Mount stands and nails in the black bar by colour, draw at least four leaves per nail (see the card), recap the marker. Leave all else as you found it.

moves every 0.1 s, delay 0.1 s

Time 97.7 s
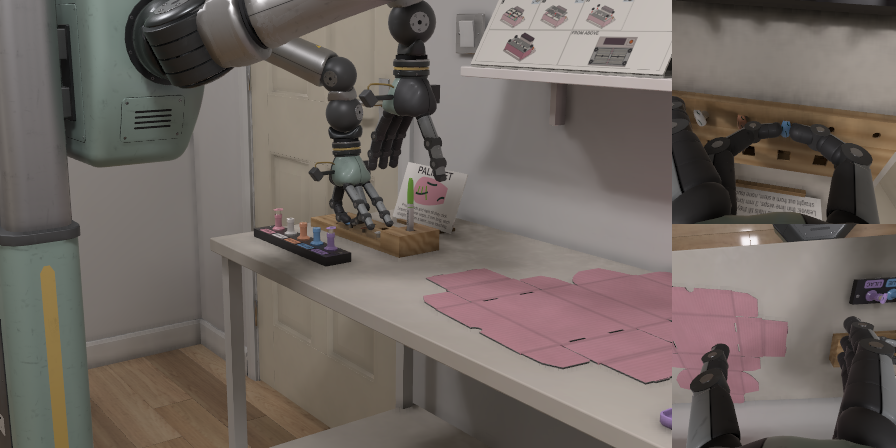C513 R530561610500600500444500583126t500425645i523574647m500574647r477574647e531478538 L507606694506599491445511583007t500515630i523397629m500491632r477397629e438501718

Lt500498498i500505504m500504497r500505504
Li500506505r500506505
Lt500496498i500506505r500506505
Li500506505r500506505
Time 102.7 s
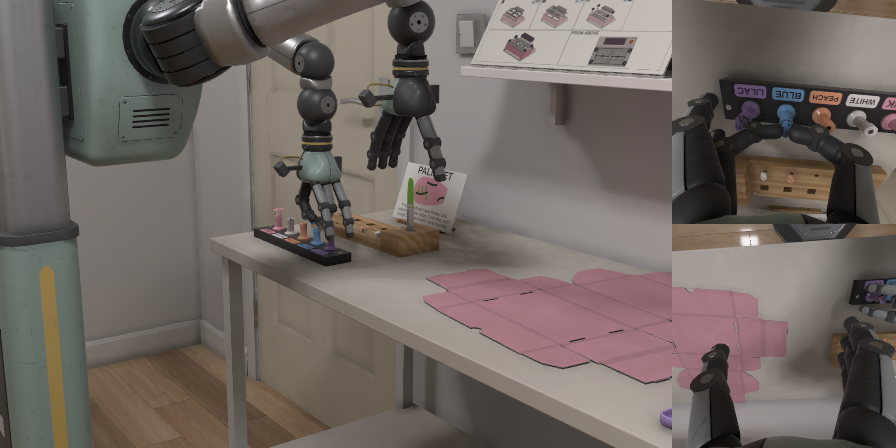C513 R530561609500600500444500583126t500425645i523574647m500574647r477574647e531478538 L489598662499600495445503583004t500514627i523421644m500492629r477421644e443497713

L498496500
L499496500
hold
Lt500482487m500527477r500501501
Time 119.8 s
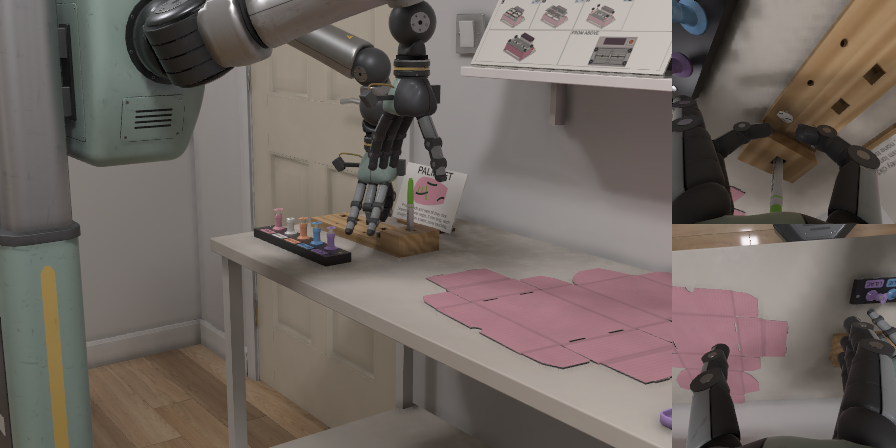C513 R530561610500600500444500583126t500425645i523574647m500574647r477574647e531478538 L520600673500600500542500591024t500521629i523402634m500480631r477399631e457493696

hold
L499505500
L499510500499501500500
L499512500
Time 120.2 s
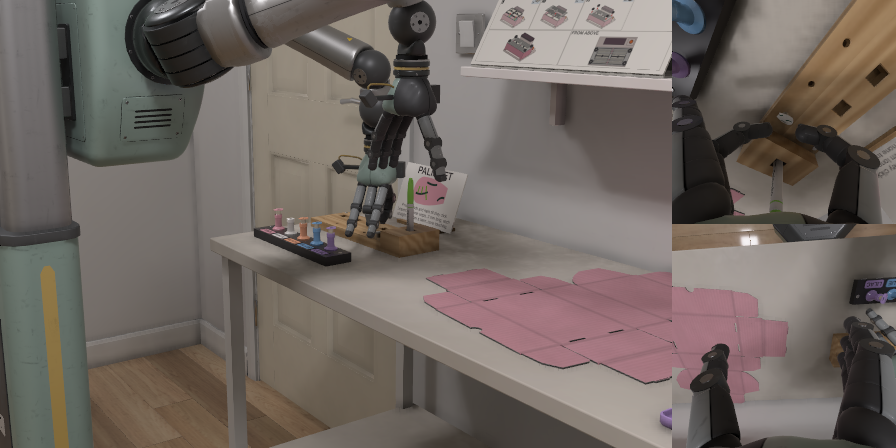C513 R530561609500600500444500583126t500425645i523574647m500574647r477574647e531478538 L520602673500600500542500591024t500521629i523402633m500480631r477399631e457494696

L499510501
L498506500
hold
hold
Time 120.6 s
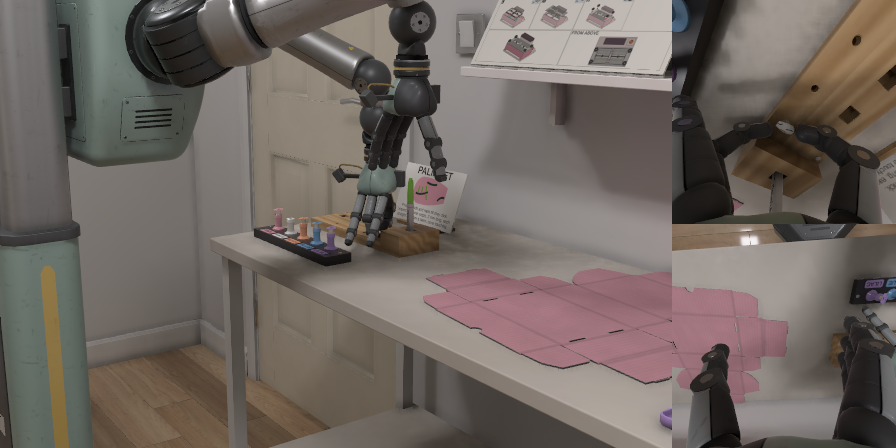C513 R530561610499600500444500583126t500425645i523574647m500574647r477574647e531478538 L520606673500600499543501590024t500521629i523402633m500480631r477399631e458497695

Lt500498500m500502500r500498498
L499499501t500495500m500505500
hold
Lt500496500m500505500
Lt500497500m500505500
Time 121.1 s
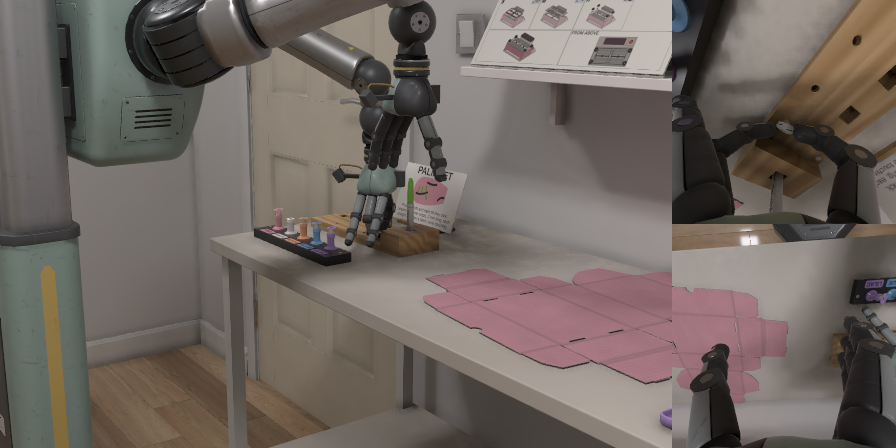C513 R530561609500600500444500583126t500425645i523574647m500574647r477574647e531478538 L520606673500600499543501591017t500518629i523402633m500484631r477400631e458497695

Lt500502500m500501500
Lt500500499i500496497m500503498r500499499
Li500499499m500503498r500502502
Lt500497499i500502501m500504498r500504503
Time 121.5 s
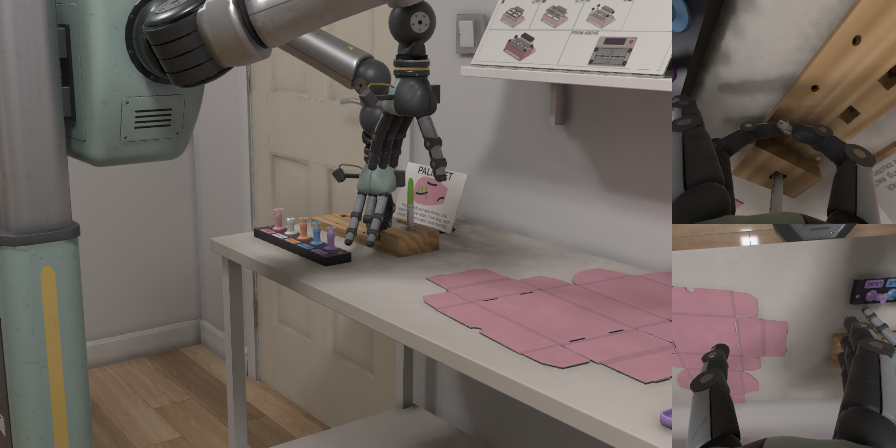C513 R530561609500600500444500583126t500425645i523574647m500574647r477574647e531478538 L520606673500600499542501591014t500517629i523402633m500486631r477400631e458497695

Li500504503r500504503
Lt500501501i500495496m500495502r500495496
Lm500494502
Lt500503501
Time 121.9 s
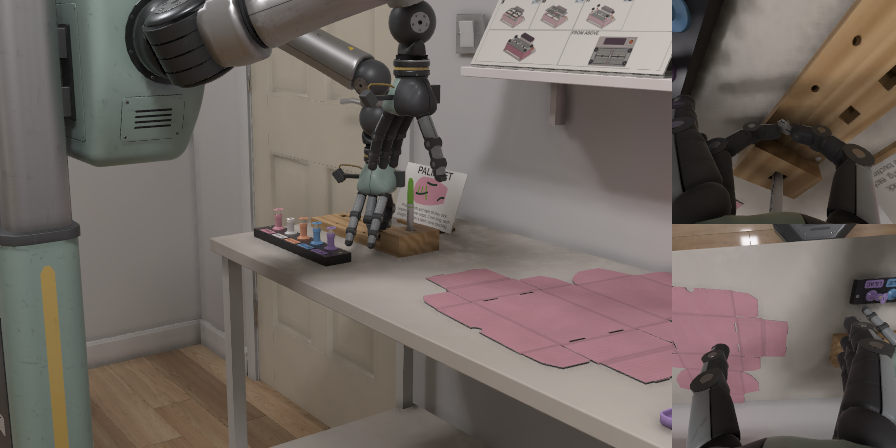C513 R530561609500600500444500583126t500425645i523574647m500574647r477574647e531478538 L520606673500600499542501591009t500516628i523403634m500490629r477404635e458497695

Lt500502500
L499499500500499500500t500501500
L499499500500494500500
L499499500500488500500
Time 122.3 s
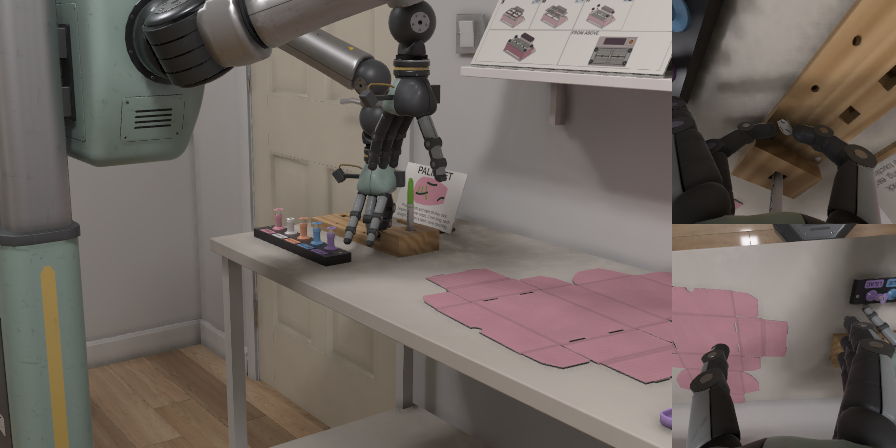C513 R530561609500600500444500583126t500425645i523574647m500574647r477574647e531478538 L520606673500600499542501591017t500518629i523397629m500484631r477398629e458497695

L498499500500485500500
L498499500500486500500
L499499500500492500500
hold
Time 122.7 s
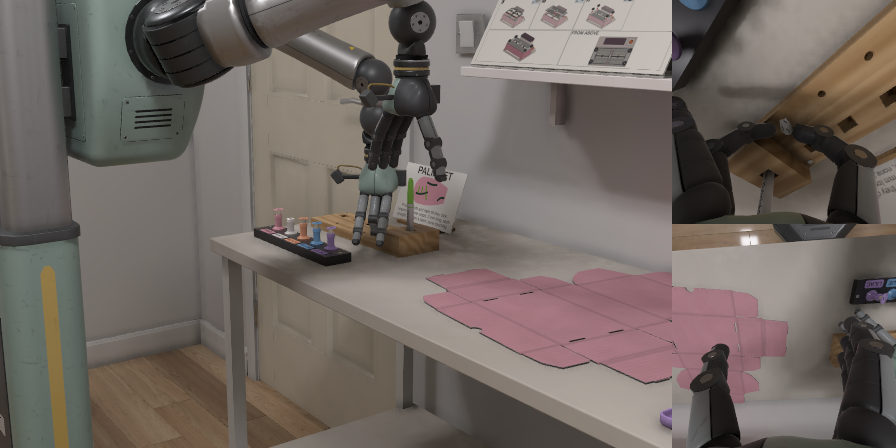C513 R530561609500600500444500583126t500425645i523574647m500574647r477574647e531478538 L520606673500600499524501597017t500518629i523397629m500484631r477398629e457499696

hold
Lt500498500m500502500
Lt500494500m500505500
Lm500505500
Lm500505500
